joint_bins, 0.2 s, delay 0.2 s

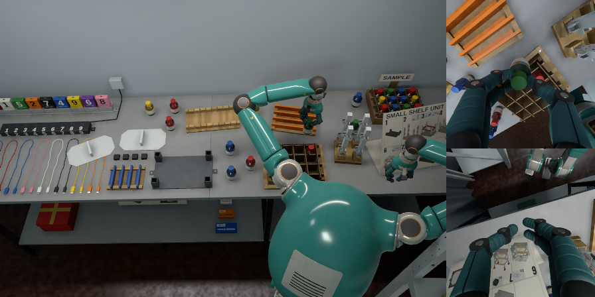R joints 145 76 -86 134 120 -85 -20, 344 -142 153, -1 -1 -100, -27 96 -1, 8, tips 0 -13 145, 12 11 146, -12 12 146. L joints 134 92 -79 117 -66 98 -49, 433 270 183, 1 1 -100, -27 -96 -1, 17, tips 0 17 145, 12 -18 146, -12 -16 147. Torso joints 348. Base. Camera -657 7 1551, 47 32 -82, 50 -87 -5

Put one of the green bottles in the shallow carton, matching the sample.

128 128 128 128 128 128 128 16 128 128 128 128 128 128 128 128 128 128 153 135 150 138 131 127 5 128 128 128 128 128 128 128 128 128 128 128 128 128
